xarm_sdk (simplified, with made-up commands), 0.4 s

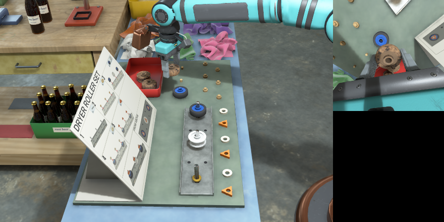R 787 -158 133, 0 0 -100, 34 94 0, 57. Camera 453 1031 882, 23 -76 -60, -97 -24 -7
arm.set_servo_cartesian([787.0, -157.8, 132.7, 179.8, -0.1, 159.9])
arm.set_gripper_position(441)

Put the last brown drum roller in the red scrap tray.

arm.set_servo_cartesian([875.6, -237.9, 132.0, 180.0, 0.2, 159.9])
arm.set_gripper_position(365)
